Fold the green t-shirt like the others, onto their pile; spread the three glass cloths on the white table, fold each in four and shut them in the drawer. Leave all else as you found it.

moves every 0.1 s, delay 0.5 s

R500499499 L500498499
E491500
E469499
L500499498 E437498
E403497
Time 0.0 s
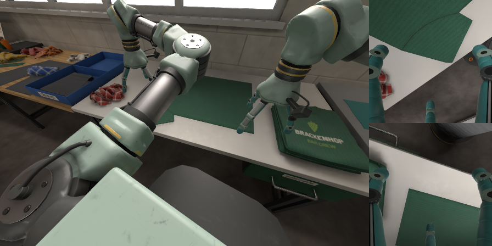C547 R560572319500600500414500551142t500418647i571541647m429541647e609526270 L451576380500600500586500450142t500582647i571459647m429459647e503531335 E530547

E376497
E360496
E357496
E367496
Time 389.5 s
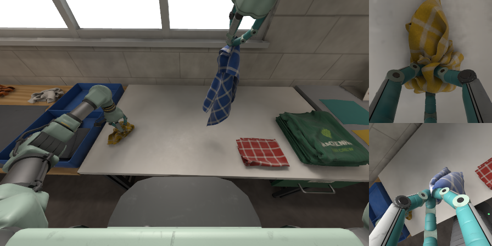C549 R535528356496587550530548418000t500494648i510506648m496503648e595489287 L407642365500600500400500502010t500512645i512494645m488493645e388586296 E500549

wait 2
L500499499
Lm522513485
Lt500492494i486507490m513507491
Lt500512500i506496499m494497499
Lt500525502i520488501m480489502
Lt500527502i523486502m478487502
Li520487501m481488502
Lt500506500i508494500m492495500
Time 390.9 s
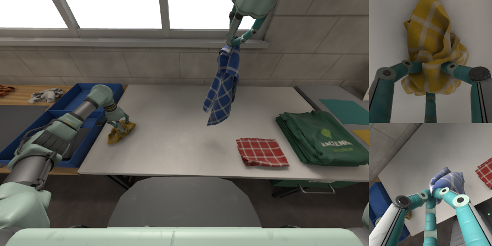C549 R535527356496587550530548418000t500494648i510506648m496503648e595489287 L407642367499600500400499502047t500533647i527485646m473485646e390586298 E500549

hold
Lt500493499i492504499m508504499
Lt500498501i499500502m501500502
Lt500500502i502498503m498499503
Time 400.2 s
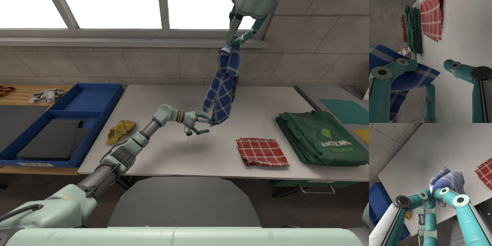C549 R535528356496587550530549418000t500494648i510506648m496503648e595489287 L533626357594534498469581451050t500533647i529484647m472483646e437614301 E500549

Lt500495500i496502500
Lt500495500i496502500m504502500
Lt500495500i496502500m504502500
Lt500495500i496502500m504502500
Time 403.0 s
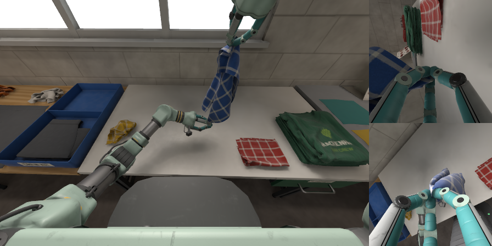C549 R535528356496587550530549418000t500494648i510506648m496503648e595489287 L532626357594534498469581451000t500506648i505497648m491494649e437615301 E500549

hold
hold
hold
hold
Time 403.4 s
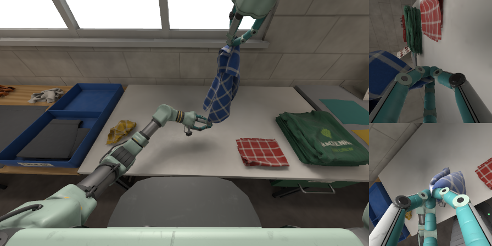C549 R535528356496587550530549418000t500494648i510506648m496503648e595489287 L532626357594534498469581451000t500505648i505497648m491493649e437615301 E500549

hold
hold
hold
hold
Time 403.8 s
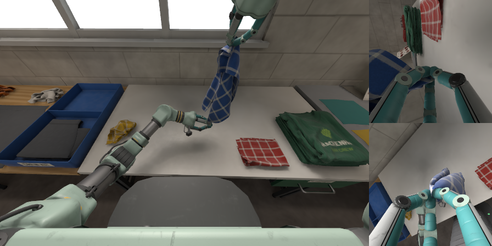C549 R535528356496587550530549418000t500494648i510506648m496503648e595489287 L532626357594534498469581451000t500505648i505497648m492493649e437615301 E500549

hold
hold
hold
hold
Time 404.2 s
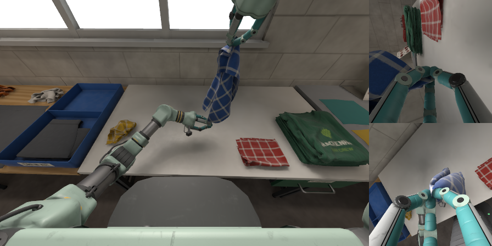C549 R535528356496587550530549418000t500494648i510506648m496503648e595489287 L532626357594534498469581451000t500505648i505497648m492493649e437615301 E500549

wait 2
R499499498 L492497499500500501500
R499501498 L484494499500500502500
R500503498500501500500 L472489499500500504500
R500505499 L463484499501500505500
R501506499500502500500 L458479500501500505500
R501506498 L456476500501500505500
R502507498500501501500 L457474500502500506500
R503507498 L458473499504499507500
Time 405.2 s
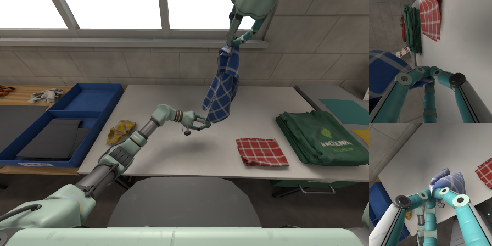C549 R535528355496587550530549418000t500494648i510506648m496503648e595489287 L529625357593536498468581450000t500505648i505497648m492493649e435614301 E500549

R504507499499500502500 L459471499506499508500
R504506499499500502500 L460470499507498508500
R504506498499500502500 L461468499507498508500
R503506498499499502500 L462468499507498508500
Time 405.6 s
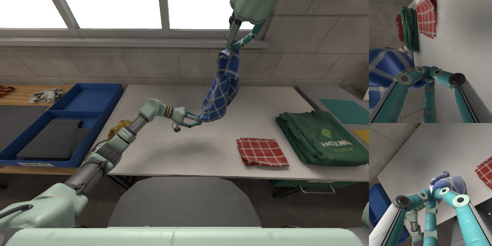C549 R536530355496587550528548417000t500494648i510506648m496503648e596491288 L515618357591542499463579451000t500505648i505497648m492493649e421609302 E500549

R503506498499499502500 L464466499507499508500
R504507499499499502500 L465465499507499508500
R504508499499499502500 L467463499507499508500
R504508499499500502500 L468461499507498508500t500476485
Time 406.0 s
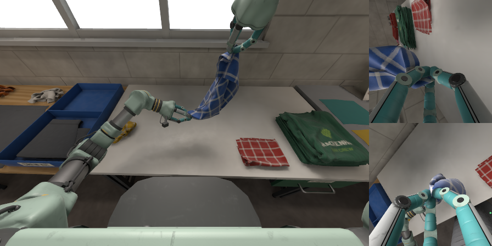C549 R537533356495587549527548417000t500494648i510506648m496503648e598492288 L503610357587549503457579455000t500505648i505497648m492493649e412603302 E500549

R503508498499500502500 L470460499507498508500
R503509498499500503500 L473458499508498508500e484469503
R502510498498499503500 L477455499508498509500
R502512499498499503500 L482453499509498511500
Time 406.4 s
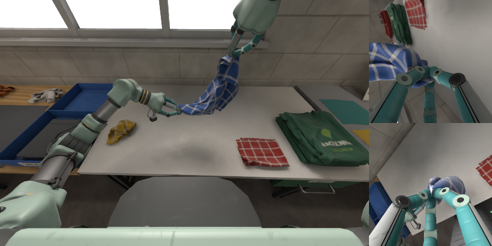C549 R538535355492588548527548416000t500494648i510506648m496503648e600494289 L491600358582556509451578461000t500505648i505497648m492493649e402595302 E500549

R501513499497499503500 L486452499509498513500
R501514499497499503500 L488451498509498514500
R500515499497499503500 L489450498508498514500
R501515498498499503500 L490450498508498514500
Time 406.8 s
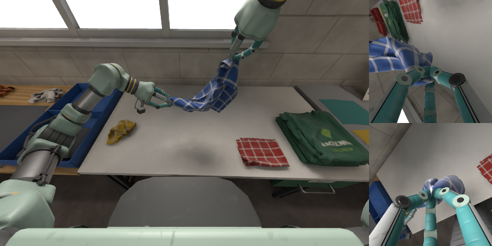C549 R539539355490588547526548416000t500494648i510506648m496503648e603497289 L481588358577562515445576466000t500505648i505497648m492493649e394584303 E500549

R501515498498499503500 L491450499508497514500
R501516498498499503500 L493450499508497513500
R500517499497499502500 L494449499508498513500
R500518499497499502500 L496449499508498513500e514453507
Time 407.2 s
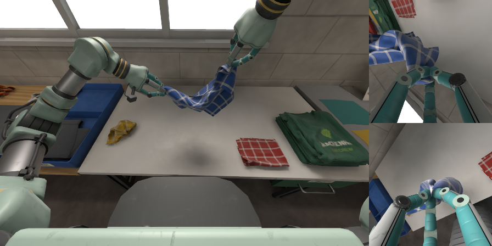C549 R539543355487589544525546415000t500494648i510506648m496503648e605500290 L476573358567570524435571472000t500505648i505497648m491493649e391570305 E500549

R500518499497500502500 L497449500508498513500
R501517499498500503500 L498451500507498512500
R501515499 L499457499506498510500
R501511498499499502500 L499466499505498508500
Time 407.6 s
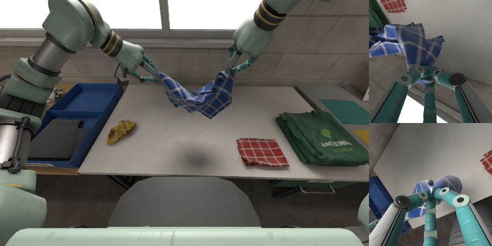C549 R539549355483590541525544414000t500494648i510506648m496503648e607504292 L473558358555577532426563476000t500505648i505497648m491493649e392553308 E500549

R500507498 L500478498
hold
R499500499 L499495499501500501500
hold
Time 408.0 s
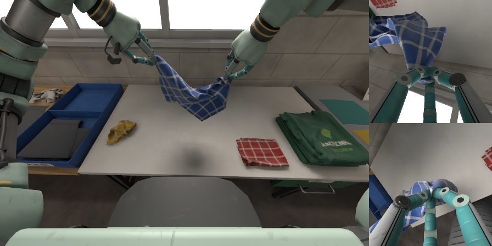C549 R539555355481590538524542412000t500494648i510506648m496503648e608508293 L472542359543581539418554479000t500505648i505497648m491493649e396537310 E500549

hold
hold
hold
hold
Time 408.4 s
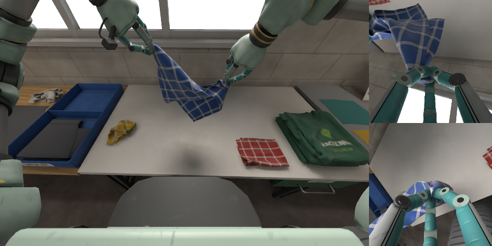C549 R539558355479590537524542412000t500494648i510506648m496503648e609510294 L471535359538582543416550479000t500505648i505497648m491493649e398529309 E500549

hold
R496504499500499501500 L501496498
R492511499499497503500 L501493498501499501500
R487521499499494506500 L503489498502499502500
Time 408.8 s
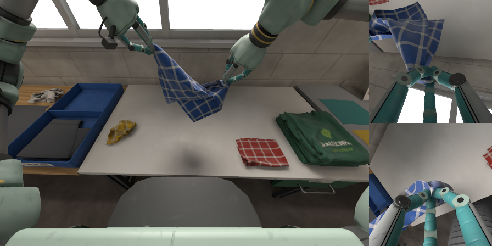C549 R539558355479590537524542412000t500494648i510506648m496503648e610510294 L471535359538582543415549480000t500505648i505497648m491493649e399528309 E500549

R483528499499491509500 L504485498502499503500
R481532500499490511500 L506483498502499504500
R479534500499489511500 L506482498502499504500
R478535500499489511500 L506482498503498504500
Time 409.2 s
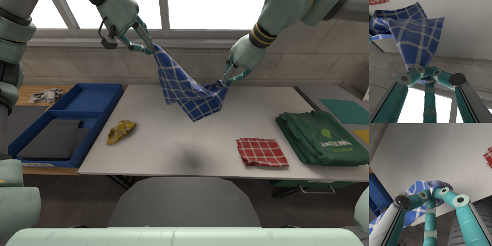C549 R539558355479590537524542412000t500494648i510506648m496503648e610510294 L471535359538582543415549480000t500505648i505497648m491493649e399528309 E500549

R478535499499489511500 L505482498503498503500
R478535499499489511500i469482476e501534512 L505481498503498503500
R478535499499490511500e500533511 L505482498503499503500
R478535500499490511500 L505482498503499504500
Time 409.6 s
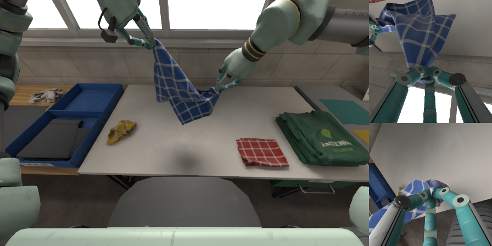C549 R533567356467588533529543414000t500494648i510506648m496503648e611517297 L473531359534582545414547480000t500505648i505497648m491493649e401524309 E500549

R478534500499490511500 L505483498503499504500
R481529500499491510500 L505484498502499503500
R485523499499493508500 L504487498502499502500
R491514499500495505500
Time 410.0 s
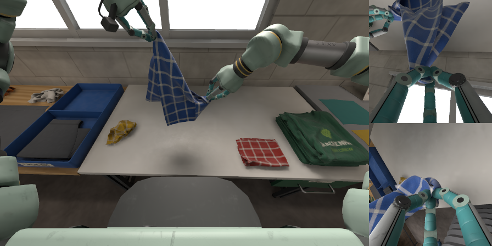C549 R525579356453584527534545417000t500494648i510506648m496503648e612528301 L474525359530582548413544479000t500505648i505497648m491493649e404519308 E500549

hold
hold
hold
R499499498
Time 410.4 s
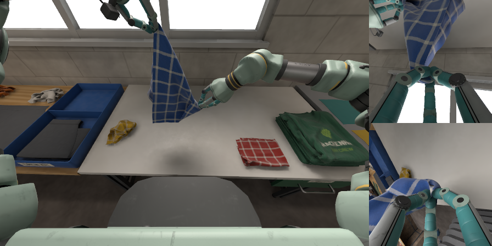C549 R518590356441578520537548421000t500494648i509506648m496503648e611539304 L476520359526582551411541480000t500505648i505497648m491493649e407513308 E500549

hold
Rt500521486i473484479m526485478
Rt500502495i491494491m507495491
Rt500481499i511506498m484509498
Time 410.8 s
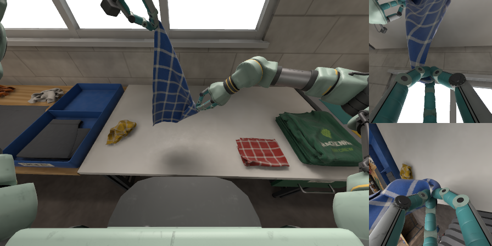C549 R517593356438577518538549422000t500494648i509506648m496503648e611543305 L476519359526582551411541479000t500505648i505497648m491493649e408512307 E500549

Rt500475500i519511499m476514499
Rt500474500i522513500m474517500
Rt500487500i514508501m484510501
Ri505503500m494503500
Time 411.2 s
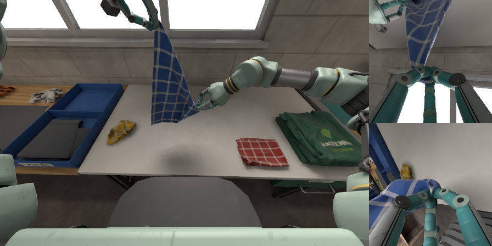C549 R517593356438576518538549422000t500494648i510506648m496503648e611543305 L476519359526582552411541480000t500505648i505497648m491493649e408512307 E500549

hold
Rt500501500i499499500m501499500
hold
hold
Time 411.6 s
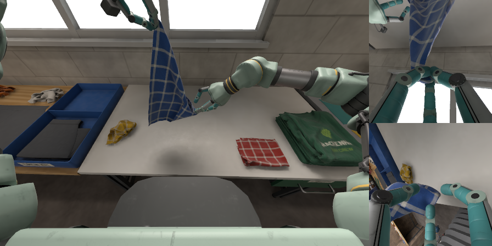C549 R516593356438577518538549422047t500468647i527516646m473515646e611543305 L476519359526582552411541479000t500505648i505497648m491493649e408512307 E500549

hold
hold
hold
hold
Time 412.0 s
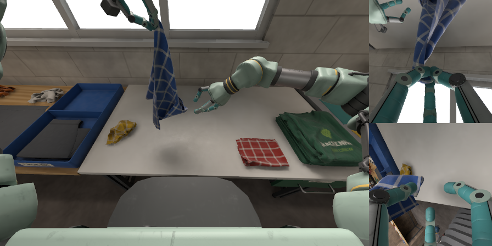C549 R516593356438577518538549422051t500466647i529517646m471517646e611543305 L476519359526582552411541479000t500505648i505497648m491493649e408512307 E500549

hold
hold
hold
hold
